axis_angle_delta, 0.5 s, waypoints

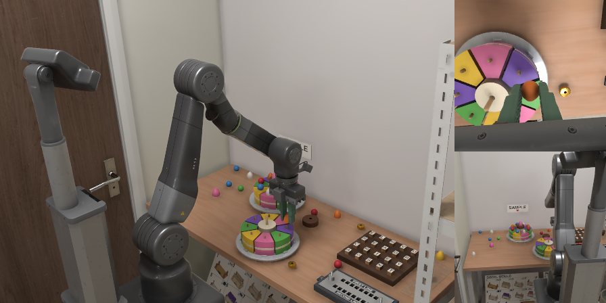R 478 -75 118, 0 0 -100, 0 -100 0, 22. Base. Camera -555 -1050 999, 58 70 -41, 75 -66 -7

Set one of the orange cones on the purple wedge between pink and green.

position: 1.4 1.8 0.0; rotation: 0.96 -0.29 0.03 0.4; gripper: 0.0
base: 0.0 0.0 0.0
